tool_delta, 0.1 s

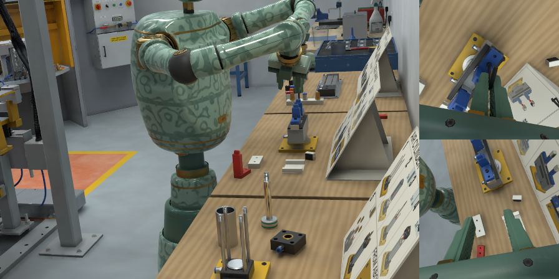R 205 352 1687, 5 79 61, 91 21 -35, 42. L 272 425 1972, 0 100 -3, 99 1 15, 5. Base. Camera 610, -2 28 96, 100 9 0

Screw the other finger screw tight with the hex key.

R500500500500500500500 L501500501501500555495 B500500500
